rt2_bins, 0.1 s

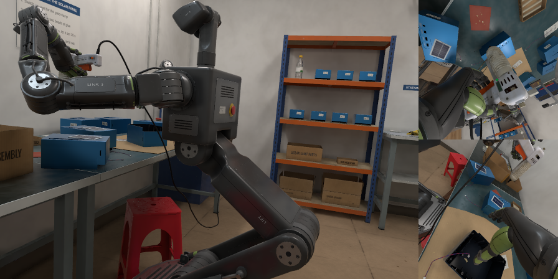R 417 -249 917, -1 0 -100, 17 99 0, 96, tips 15 -12 123, 21 106 124, 4 106 125, -13 107 122, -28 104 102. L 466 146 1064, 7 -100 -1, 5 0 100, 51, tips 14 -14 124, 21 -81 125, 4 -80 126, -14 -80 121, -27 -87 110. Base. Camera -469 999 965, 41 -90 -12, -90 -42 7

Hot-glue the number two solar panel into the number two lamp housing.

0 128 129 128 128 128 128 0 128 128 128 128 128 128 128 128 128 128 128 128 128 128 128 129 129 128 128 128 128 159 128 128 128 128 128 128 128 128 128 128 128 128 128 128 128 128 128 128
